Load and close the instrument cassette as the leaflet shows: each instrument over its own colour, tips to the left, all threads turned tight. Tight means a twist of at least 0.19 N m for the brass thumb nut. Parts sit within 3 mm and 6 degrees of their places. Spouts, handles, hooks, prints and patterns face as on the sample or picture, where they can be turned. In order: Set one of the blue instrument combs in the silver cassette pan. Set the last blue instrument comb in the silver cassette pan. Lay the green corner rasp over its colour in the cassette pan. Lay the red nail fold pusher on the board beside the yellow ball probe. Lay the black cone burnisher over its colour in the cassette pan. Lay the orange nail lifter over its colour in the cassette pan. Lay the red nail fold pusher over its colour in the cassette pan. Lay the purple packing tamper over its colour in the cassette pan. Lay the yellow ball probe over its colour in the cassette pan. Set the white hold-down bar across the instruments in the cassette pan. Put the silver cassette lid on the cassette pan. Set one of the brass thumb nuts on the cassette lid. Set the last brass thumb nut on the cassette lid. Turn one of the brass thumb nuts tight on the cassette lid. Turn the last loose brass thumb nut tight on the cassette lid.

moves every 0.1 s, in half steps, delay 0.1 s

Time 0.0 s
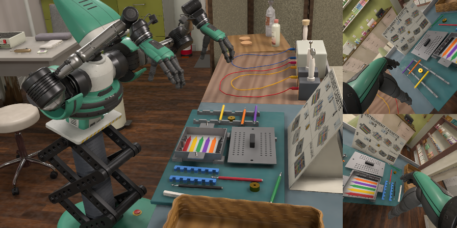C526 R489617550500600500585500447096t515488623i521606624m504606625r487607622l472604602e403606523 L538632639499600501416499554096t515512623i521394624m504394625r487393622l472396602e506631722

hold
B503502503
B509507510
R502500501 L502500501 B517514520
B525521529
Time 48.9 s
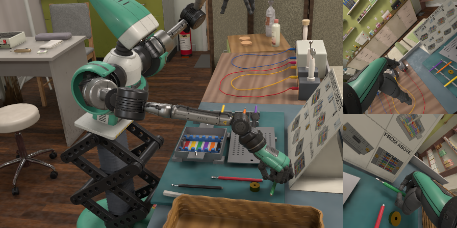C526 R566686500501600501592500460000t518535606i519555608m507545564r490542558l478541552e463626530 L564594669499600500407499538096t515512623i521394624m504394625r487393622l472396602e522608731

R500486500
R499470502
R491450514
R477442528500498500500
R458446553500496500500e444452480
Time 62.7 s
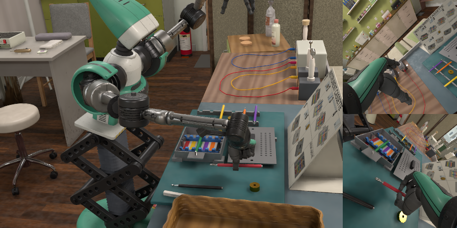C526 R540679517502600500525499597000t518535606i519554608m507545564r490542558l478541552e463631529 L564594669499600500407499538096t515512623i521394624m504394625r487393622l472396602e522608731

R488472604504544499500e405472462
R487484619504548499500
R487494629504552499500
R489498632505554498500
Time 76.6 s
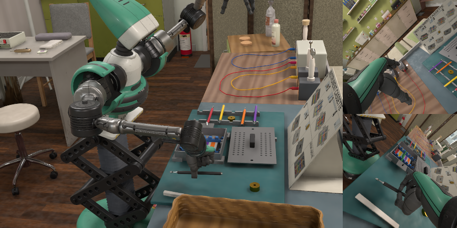C526 R508679511502600500525499597000t518535606i519555608m506544565r490542557l478541552e429630518 L564594669499600500407499538096t515512623i521394624m504394625r487393622l472396602e522608731

R509474610503544499500
R510486625504550499500
R509496633504552499500
R513498636505554498500
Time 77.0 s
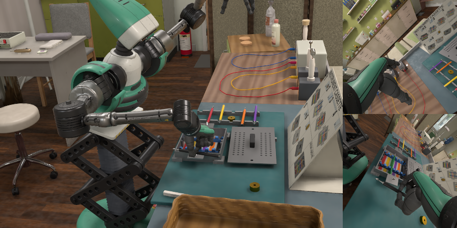C526 R510673531502600501550498587000t518535606i519555608m506544565r490542557l478541552e418630518 L564594669499600500407499538096t515512623i521394624m504394625r487393622l472396602e522608731

R513498636505556498500
R512498638505556498500
R512500638503554497500e516482497
R512500638503554497500e540468502
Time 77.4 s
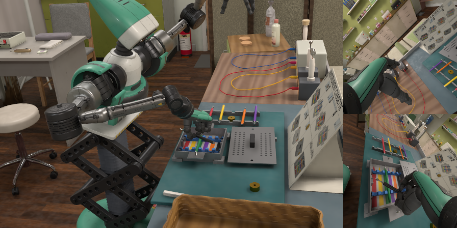C526 R512673558502600503579497562000t518535606i519555608m506544565r490542557l478541552e414631518 L564594669499600501407499538096t515512623i521394624m504394625r487393622l472396602e522608731

R513498636503554497500e568454499
R511502634503554497500e599444508
R513498634504554495500e629428525
R511500634504554495500e654422549
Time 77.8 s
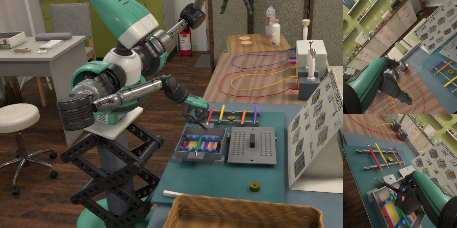C526 R514673582504600503594495534000t518535606i519555608m506544565r490542557l478541552e427623519 L564594669499600501407499538096t515512623i521394624m504394625r487393622l472396602e522608731

R512500632504554495500e671424581
R512506626503552497500e668432607
R509518612503544497500e645456616
R507530592503536497500e617480612
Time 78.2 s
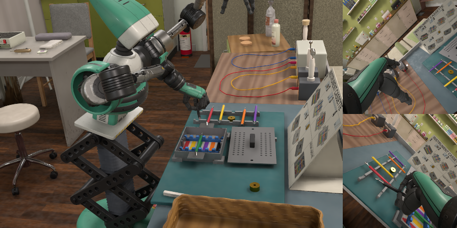C526 R517674611508600502599492493000t518535606i519555608m506544565r490542557l478541552e459608534 L564594669499600501407499538096t515512623i521394624m504394625r487393622l472396602e522608731

R503540563503526497500
R504542537501516498500
R500538517
R500526506500502500500
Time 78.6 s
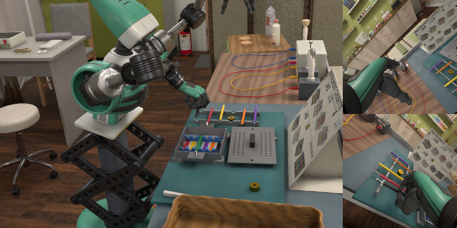C526 R518681625510600501596491474000t518535606i519555608m506544565r490542557l478541552e477606551 L564594669499600500407499538096t515512623i521394624m504394625r487393622l472396602e522608731

R499512502
hold
R500500500
hold
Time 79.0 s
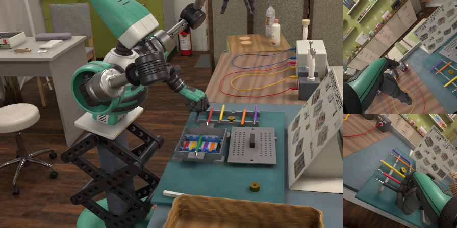C526 R518685626510600501596491473000t518535606i519555608m506544565r490542557l478541552e480608553 L564594669499600500407499538096t515512623i521394624m504394625r487393622l472396602e522608731

Rt501503499i500496497r500501500
hold
hold
R499500502
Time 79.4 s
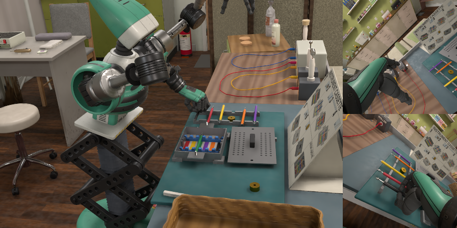C526 R518685626510600501596491473000t518535606i519554608m506544565r490542558l478541552e480608553 L564594669499600500407499538096t515512623i521394624m504394625r487393622l472396602e522608731

R499504502503500499500
R499508502
R497510501503500499500
R497510501503500499500
